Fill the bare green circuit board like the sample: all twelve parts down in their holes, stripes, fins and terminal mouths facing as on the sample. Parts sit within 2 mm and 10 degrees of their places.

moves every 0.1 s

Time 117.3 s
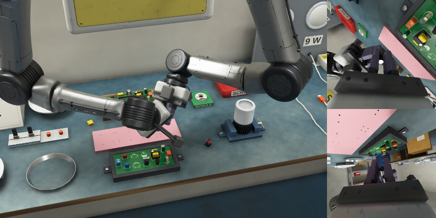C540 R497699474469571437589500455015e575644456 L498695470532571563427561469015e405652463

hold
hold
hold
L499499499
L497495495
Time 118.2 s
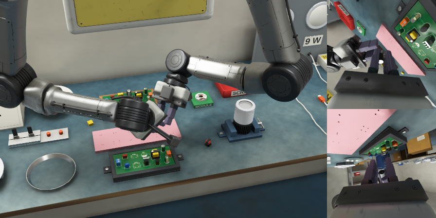C540 R497699474468571437589500455023e575644456 L493693465531571563433563462015e400652459

L472528491493487489500
L478531494494487489500
L486527496493487489500
L494516499486477484500e496499487
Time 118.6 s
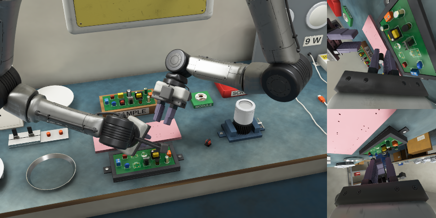C540 R497699474468571437589500455023e575644456 L484703462531572562450568446015e393650453

L498507499479466477500e497498481
L500502498476460475500e498498476
L499501498476458475500
L499501499477456477500
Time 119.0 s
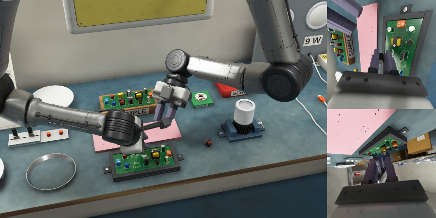C540 R497699474468571437589500455023e575644456 L483707461526581552516549415015e392649443

L499500499478455478500e504497472
L500501498479454480500
L499501498480453482500e508497472
L499501498481452483500
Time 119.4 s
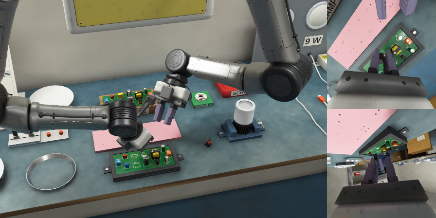C540 R497699474468571437589500455023e575644456 L483707460520589540579510440015e394647431

L499500499482451485500
L499500498482450486500e517495470
R501499501 L500500498483450488500
R504493507 L499501499484449490500
